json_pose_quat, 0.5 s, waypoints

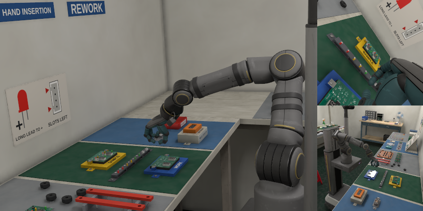R 492 -111 90, 5 -17 -98, 100 4 5, 4, tips 15 27 90, 15 52 92, 5 37 62. Camera -210 995 527, 51 -83 -23, -86 -51 -7
{"arm": {"position": [0.492, -0.111, 0.090], "rotation": [0.079, 0.692, 0.717, -0.043], "gripper": 0.004, "thumb": [0.015, 0.027, 0.090], "index": [0.015, 0.052, 0.092], "middle": [0.005, 0.037, 0.062]}}

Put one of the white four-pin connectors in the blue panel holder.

{"arm": {"position": [0.593, -0.180, 0.080], "rotation": [0.080, 0.691, 0.717, -0.041], "gripper": 0.005, "thumb": [0.015, 0.027, 0.091]}}
